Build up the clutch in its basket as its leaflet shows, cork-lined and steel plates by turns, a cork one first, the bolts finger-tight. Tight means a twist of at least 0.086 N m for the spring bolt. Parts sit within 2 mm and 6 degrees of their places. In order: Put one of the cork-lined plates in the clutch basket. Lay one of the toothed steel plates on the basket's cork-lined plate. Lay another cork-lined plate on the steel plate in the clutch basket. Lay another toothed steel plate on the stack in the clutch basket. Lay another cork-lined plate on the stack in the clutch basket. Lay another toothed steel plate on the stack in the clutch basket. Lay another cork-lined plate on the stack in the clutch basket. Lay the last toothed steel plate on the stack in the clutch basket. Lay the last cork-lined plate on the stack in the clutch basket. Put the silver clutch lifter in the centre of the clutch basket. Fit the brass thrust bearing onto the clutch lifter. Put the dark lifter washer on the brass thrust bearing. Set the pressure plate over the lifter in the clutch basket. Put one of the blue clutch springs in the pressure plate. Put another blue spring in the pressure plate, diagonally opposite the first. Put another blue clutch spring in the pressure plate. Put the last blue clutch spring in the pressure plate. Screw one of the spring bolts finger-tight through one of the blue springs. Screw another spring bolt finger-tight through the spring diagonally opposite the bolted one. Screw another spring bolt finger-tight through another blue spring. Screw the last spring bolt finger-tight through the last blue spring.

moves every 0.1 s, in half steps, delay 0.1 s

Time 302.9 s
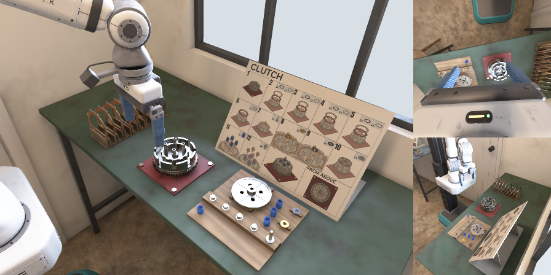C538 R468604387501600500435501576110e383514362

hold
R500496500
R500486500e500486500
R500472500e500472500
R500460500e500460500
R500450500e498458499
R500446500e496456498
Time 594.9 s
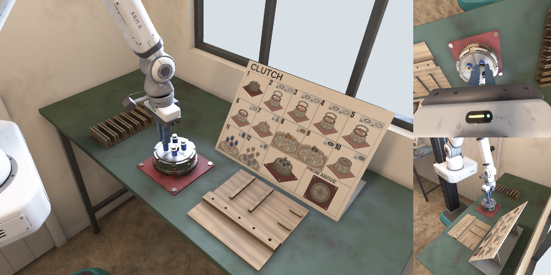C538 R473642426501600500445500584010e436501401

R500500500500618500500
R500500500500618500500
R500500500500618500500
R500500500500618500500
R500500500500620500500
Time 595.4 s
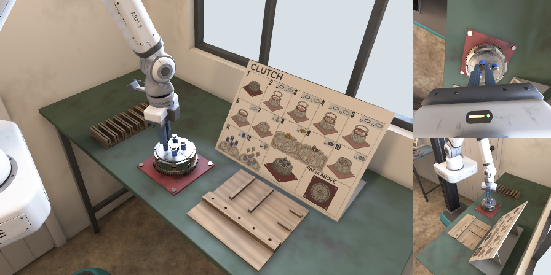C538 R473642426501600500535500594010e436501401

R500500500500620500500
R500500500500618500500
R500500500500618500500
R500500500500620500500
R500500500500616500500
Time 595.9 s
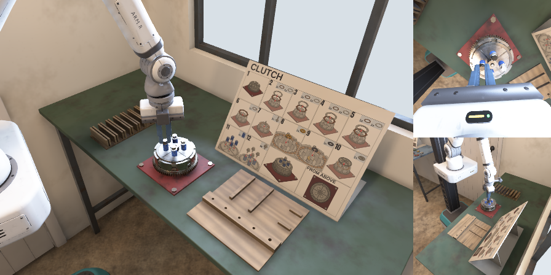C538 R473642426501600500600499507010e436501401

R500500500500598500500
R500500500500574500510
R500500500500542500509
R500500500500516500500
hold
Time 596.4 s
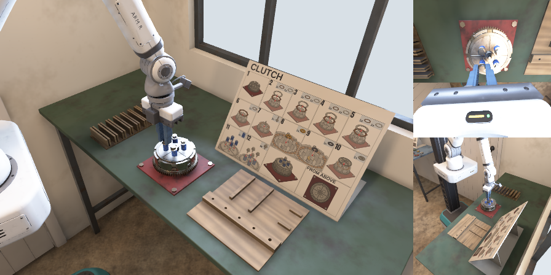C538 R473642426500600500578500438015e436501401

hold
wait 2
R500500500500454500500
R500500500500408500500
R500500500500384500500
R498500499500382500500
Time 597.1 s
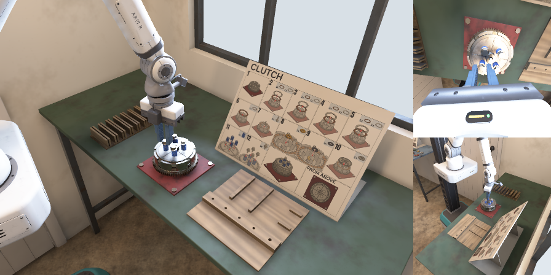C538 R473642426500600500592500461019e436501401

R498500499500380500500
R500498500500380500500
R500498500500382500500
R500500500500382500500
R500500500500382500500
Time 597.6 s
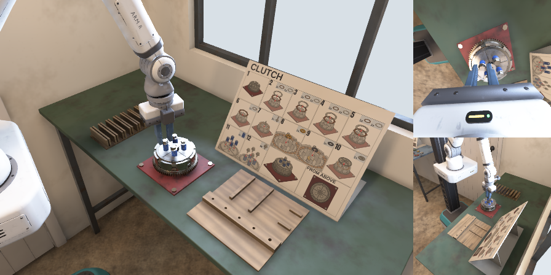C538 R473642426501600500580499560019e436501401

R500500500500382500500
R501500498500382500500
R499500497500380500500
R500500500500380500500
R500498500500382500500
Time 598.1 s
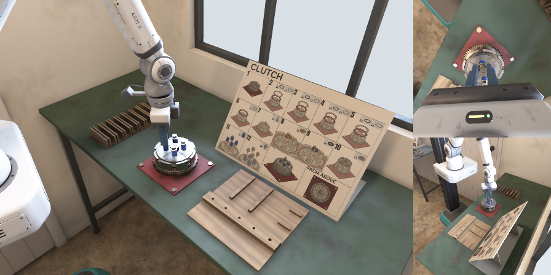C538 R473642426501600500488500599019e436501401

R500500500500382500500
R498500499500382500500
R500500500500382500500
R500498500500380500500
R500500500500380500500
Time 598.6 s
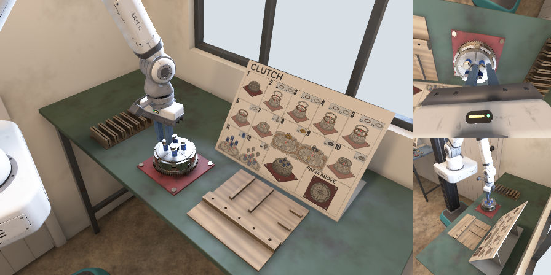C538 R473642426501600501409500540019e436501401

R500500500500382500500
R500500500501382498500
R500498500501382498500
R500498500501382498500
R500500500498384499500
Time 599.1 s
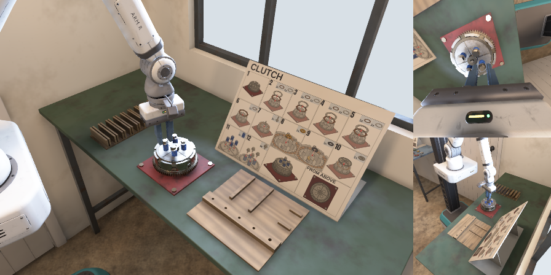C538 R473642426501600501419501441019e436501401

R500500500498402499500
R498500499500424500480
R500500500500458500500
R500500500500484500500
hold
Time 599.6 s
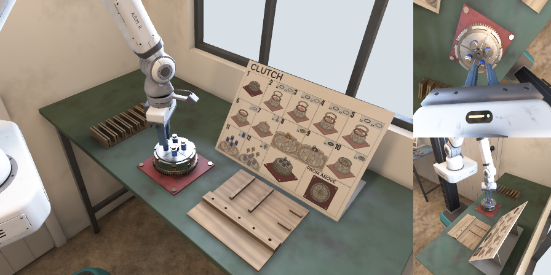C538 R472642426500600500480500402019e436501401

hold
hold
hold
hold
R500500500500546500500
R500500500500592500500
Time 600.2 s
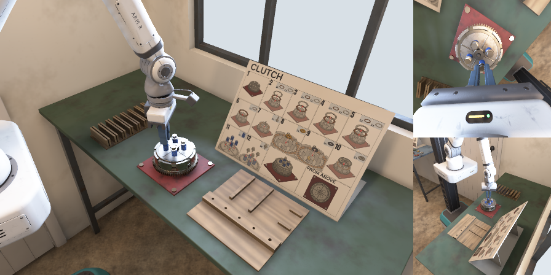C538 R473642426501600500483500402010e436501401

R500500500500618500500
R500500500500618500500
R500500500500618500500
R500500500500618500500
R500500500500620500500
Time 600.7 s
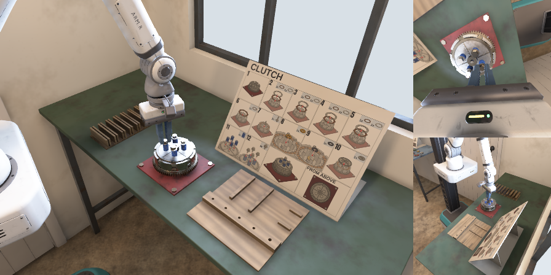C538 R473642426501600500407501464010e436501401

R500500500500620500500
R500500500500618500500
R500500500500618500500
R500500500500618500500
R500500500500618500500
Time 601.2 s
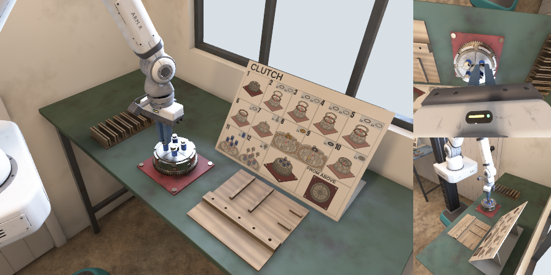C538 R473642426501600500422500563010e436501401

R500500500500620500500
R500500500500620500500
R500500500500618500500
R500500500500618500500
R500500500500618500500
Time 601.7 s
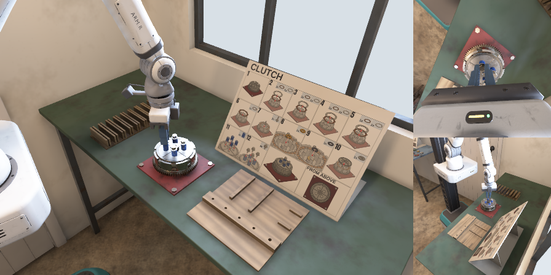C538 R473642426501600500515500599010e436501401

R500500500500620500500
R500500500500620500500
R500500500500618500500
R500500500500618500500
R500500500500618500500
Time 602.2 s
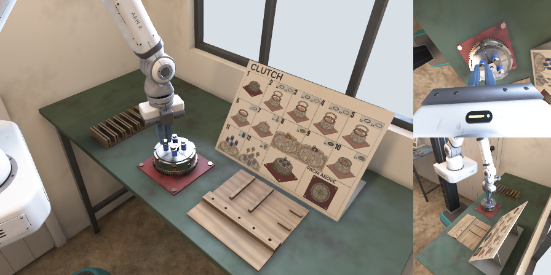C538 R473642426501600500593499537010e436501401

R500500500500620500500
R500500500500616500500
R500500500500598500500
R500500500500574500510
R500500500500542500509
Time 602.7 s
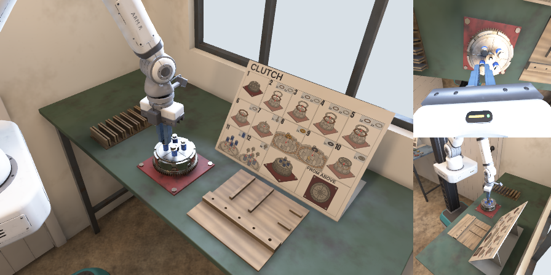C538 R473642426501600500584499446010e436501401

R500500500500516500500
hold
R498498499500500500500
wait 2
R500500500
hold
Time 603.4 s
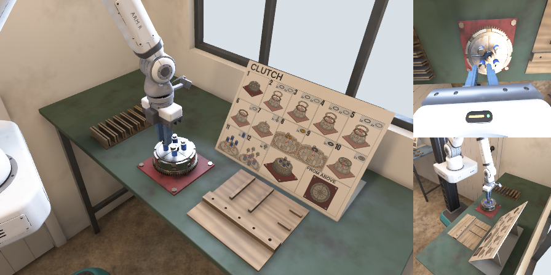C538 R473642426501600500576500435019e436501401

hold
R500500500500454500500
R500500500500408500500
R500500500500382500500
R500500500500382500500
R500498500500382500500
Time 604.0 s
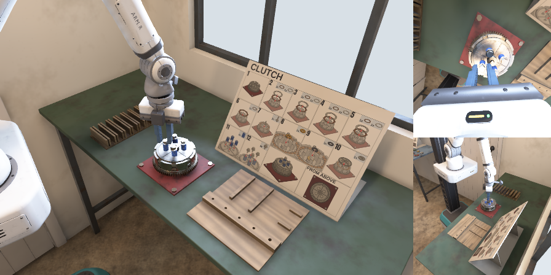C538 R473642426501600500600499492019e436501401

R500498500500382500500
R500500500500380500500
R501500498500380500500
R501500498500382500500
R500500500500382500500
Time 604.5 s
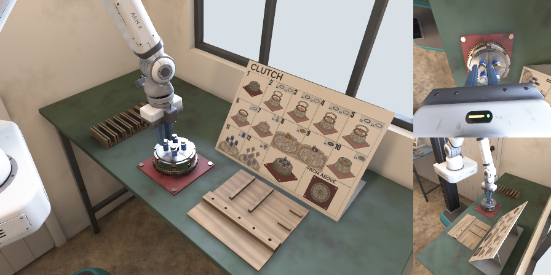C538 R473642426501600500557499582019e436501401

R498500499500382500500
R498500499500382500500
R500498500500382500500
R500500500500380500500
R500500500500380500500
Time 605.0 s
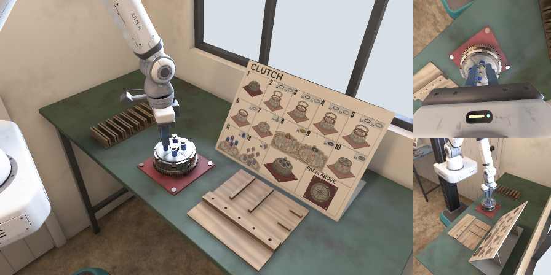C538 R473642426501600501459500591019e436501401

R500500500498382499500
R500498500498382499500
R500500500500380500500
R500500500500380500500
R500500500500382500500
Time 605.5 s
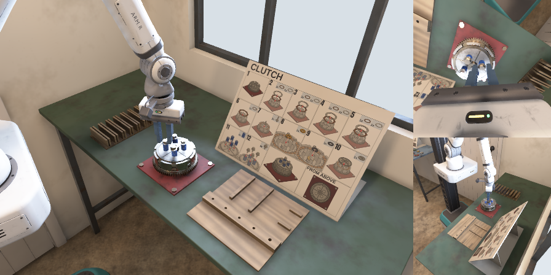C538 R473642426501600500402501520019e436501401

R500498500500382500500
R500500500500382500500
R500500500500382500500
R500500500500384500500
R500500500500402500500
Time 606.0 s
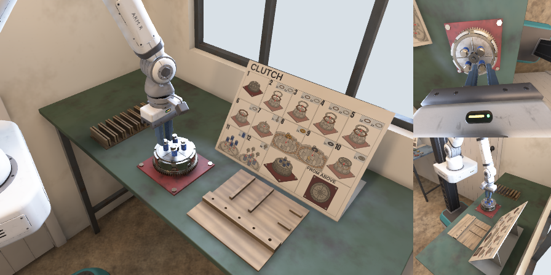C538 R473642426500600500441500419019e436502401

R500500500500426500480
R500500500500458500500
hold
hold
hold
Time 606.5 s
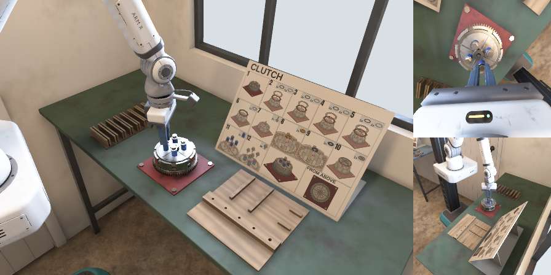C538 R473642426500600500482500402011e436502401

hold
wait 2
R500498500501546498500
R500498500501592498500
R500498500502616501500
R500498500502618501500
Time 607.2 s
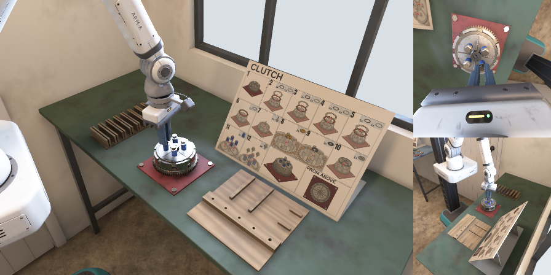C538 R473642426501600500445501417010e436501401

R500498500500618500500
R500498500500618500500
R500498500500618500500
R500498500500618500500
R500498500500618500500
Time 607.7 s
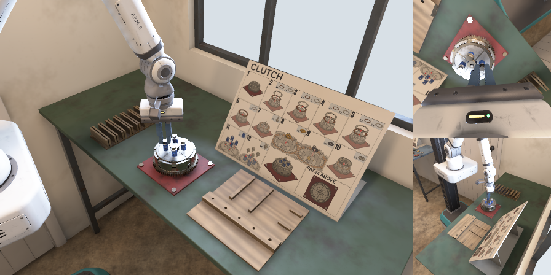C538 R473643426501600501400501505010e436501401

R500498500500620500500
R500498500500620500500
R500498500500620500500
R500498500500618500500
R500498500500618500500
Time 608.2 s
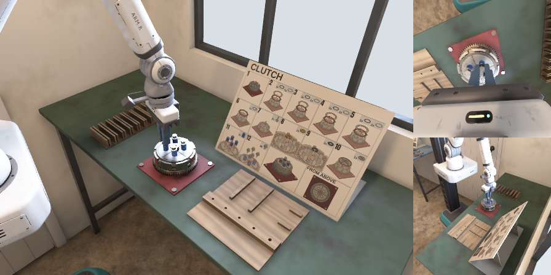C538 R473643426501600500455500589010e436502401

R500498500500618500500
R500498500500618500500
R500498500500620500500
R500498500500620500500
R500498500500618500500
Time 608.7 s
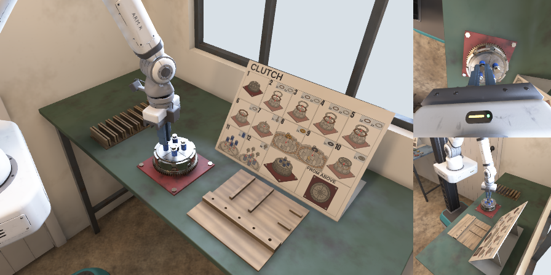C538 R473643426501600500554500584010e436502401

R500498500500618500500
R500498500500618500500
R500498500500620500500
R500498500500620500500
R500498500500616500500
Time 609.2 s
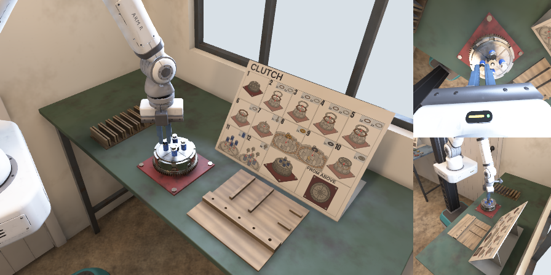C538 R473643426500600500600500506010e436502401

R500498500500598500500
R500498500500574500510
R500498500500542500509
hold
hold
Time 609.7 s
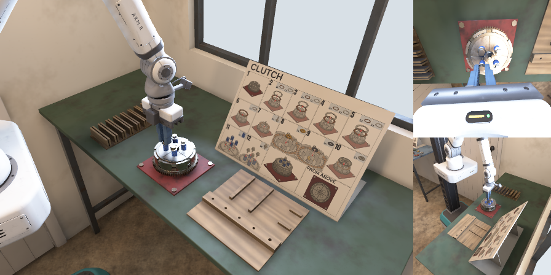C538 R473643426500600500576500436017e436502401

R498500499500500500500
hold
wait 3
R500500500500454500500
R500500500500408500500
R500500500500382500500
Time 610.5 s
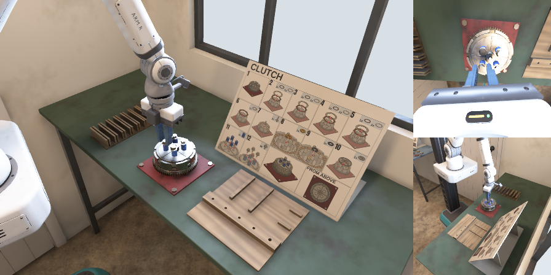C538 R473643426500600500588500452019e436502401

R500500500500382500500
R500500500500382500500
R500498500500382500500
R500498500500380500500
R500500500500380500500
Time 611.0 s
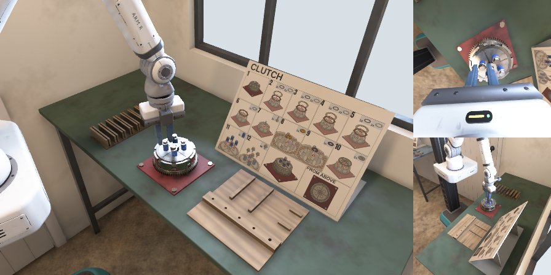C538 R473643426501600500586499551019e436502401

R500500500500382500500
R501500498500382500500
R501498498500382500500
R498500499500382500500
R498500499500380500500
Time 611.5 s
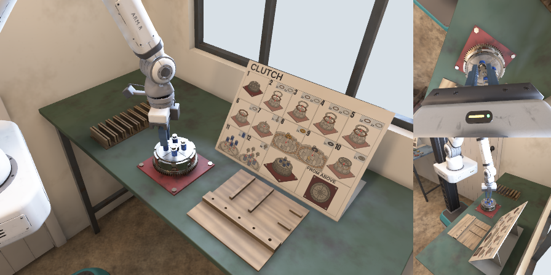C538 R473642426501600500499500600019e436502401

R500500500500380500500
R500500500500382500500
R500500500500382500500
R498500499500382500500
R500498500500382500500
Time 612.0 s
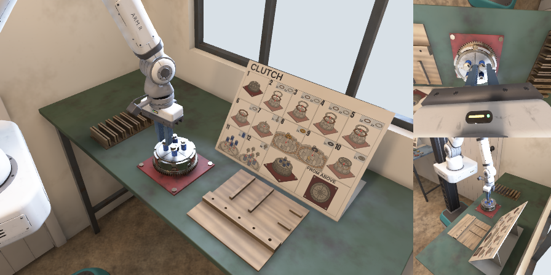C538 R473643426501600501413500549019e436502401

R500498500500380500500
R500500500500380500500
R500500500500382500500
R500500500501382498500
R500500500501382498500
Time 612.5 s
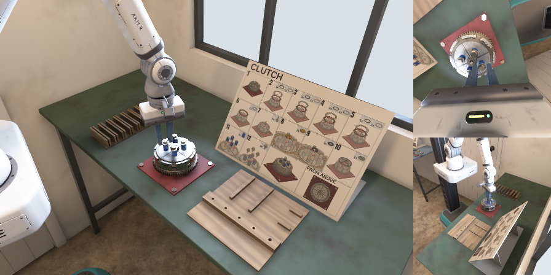C538 R473643426500600501413500450019e436502401

R500500500500384500500
R500500500500402500500
R500500500500426500480
R500498500500458500500
R500498500
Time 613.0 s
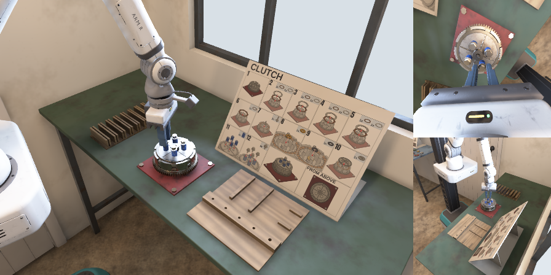C538 R473643426500600500479500402016e436502401

R500500500500496500500
hold
hold
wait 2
R500500500501546498500
R500500500501590498500
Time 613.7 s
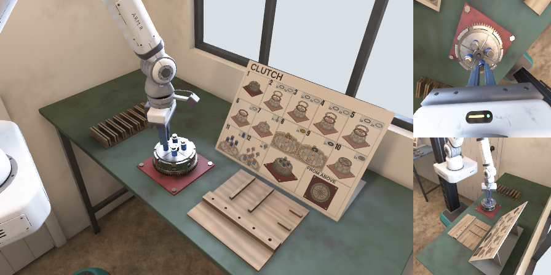C538 R473643426500600500483500401010e436502401

R500500500500612500500
R500500500500612500500
R500500500500614500500
R500500500500614500500
R500500500500614500500
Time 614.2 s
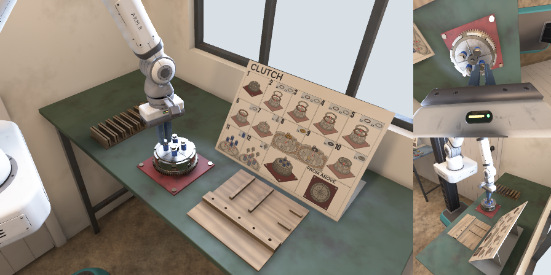C538 R473643426501600501413501452010e436502401

R500500500500614500500
R500500500500614500500
R500500500500614500500
R500500500502614501500
R500500500502614501500
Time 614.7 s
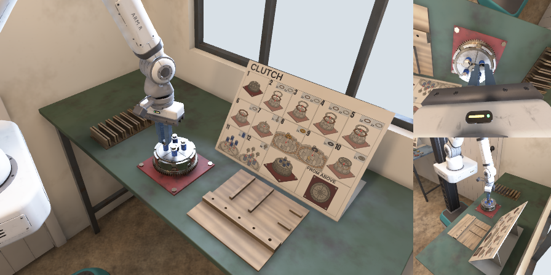C538 R473643426501600500408501538010e436502401

R500500500500614500500
R500500500500614500500
R500500500500614500500
R500500500500614500500
R500500500500614500500
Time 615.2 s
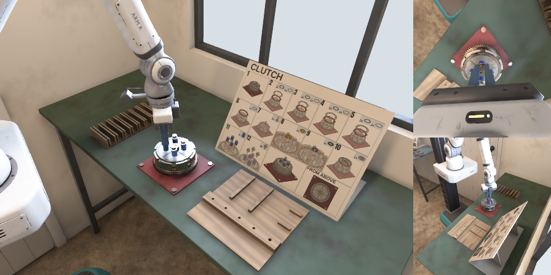C538 R473643426501600500493500600010e436502401

R500500500500614500500
R500500500500614500500
R500500500500612500500
R500500500500596500500
R500500500500580500500
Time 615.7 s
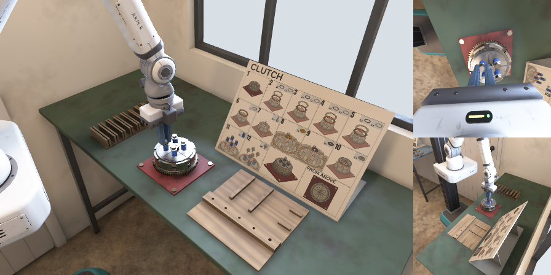C538 R473643426501600500574499568010e436502401

R500500500500566500500
R500500500500558500500
R500500500500552500500
R500500500500548500500
R500500500501544498500
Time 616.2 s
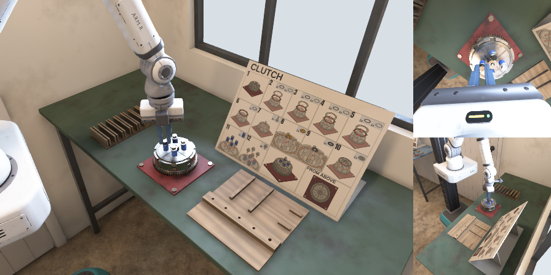C538 R473643426501600500600500506010e436502401

R500500500501540498500
R500500500500540500500
R500500500500538500500
R500500500500526500500
hold
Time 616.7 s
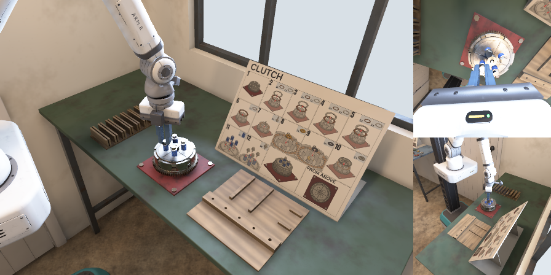C538 R473643426501600500596499472011e436502401

R498500499500504500500
hold
R498500499500506500500
R498500499500530500500
R498500499500550500500
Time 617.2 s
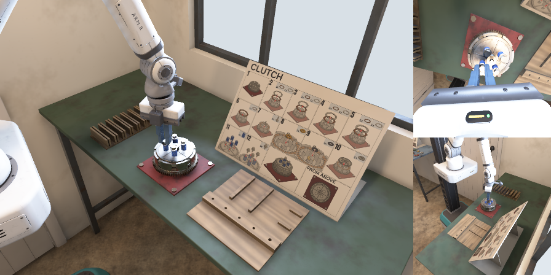C538 R473643426501600500594499467011e436502401

R500500500500542500500
hold
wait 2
R500500500500500500510
hold
hold
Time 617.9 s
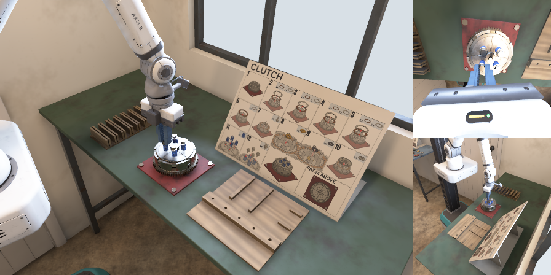C538 R473643426501600500584500445012e436502401

hold
hold
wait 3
R500490500
R501482498500494500500
R503480497500476500500
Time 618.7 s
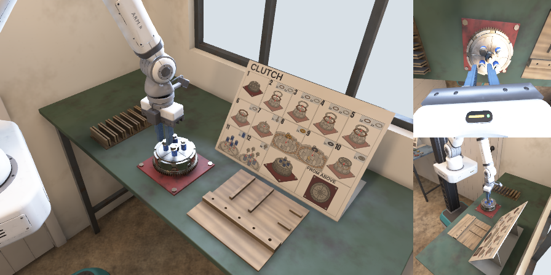C538 R473642426501600500584500445022e436501401

R505486494500456500500
R509492491500434500500
R512498488500418500500
R515500487500410500500
R515500487499408502500
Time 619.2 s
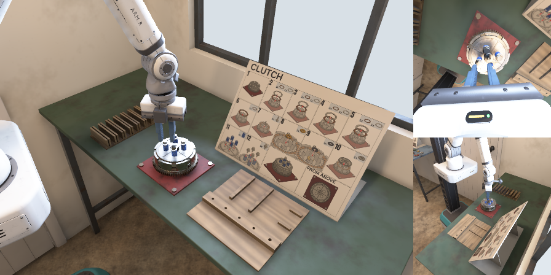C538 R475639424501600500600499494022e435500399

R513500486499408502500
R513500486500408500500
R513500486502410501500
R512500488502416501500
R509500491500438500500
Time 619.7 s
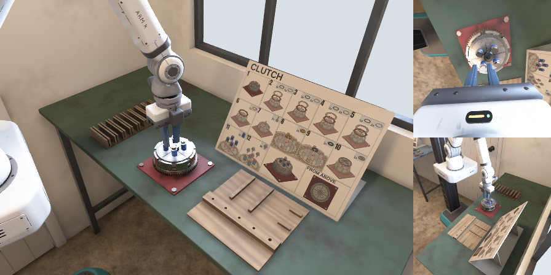C538 R478639421500600500579500562022e437500397

R504500495500460500500
R503498499500480500500
hold
R501500498
hold
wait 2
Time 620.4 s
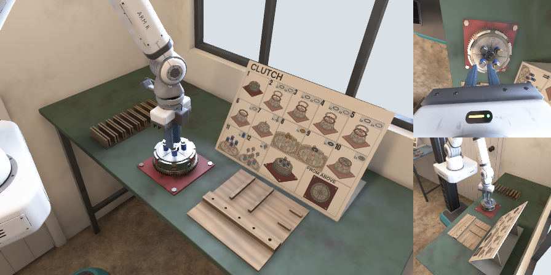C538 R479639419500600500554500584022e438500396

R499506502
R499512502
R500516500
R500516500
hold
hold
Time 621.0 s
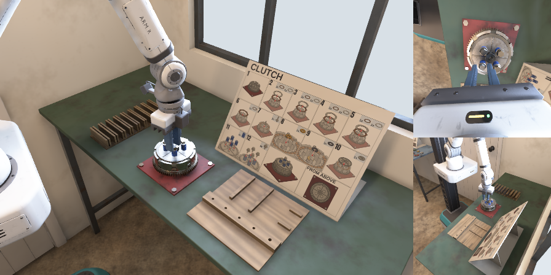C538 R479642420500600500555500584022e440502397

hold
R498500499500500500478
hold
R500500500
hold
hold
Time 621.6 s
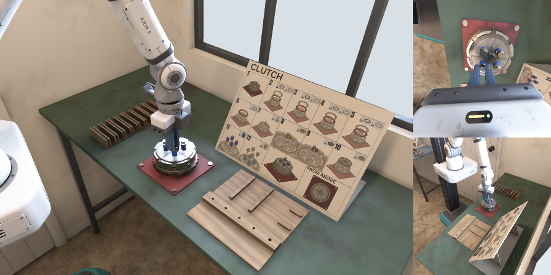C538 R479643420500600500555500584011e440502397

hold
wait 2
R501500498500512500500
R501500498500526500500
R500500500500534500500
R498500499498536499500
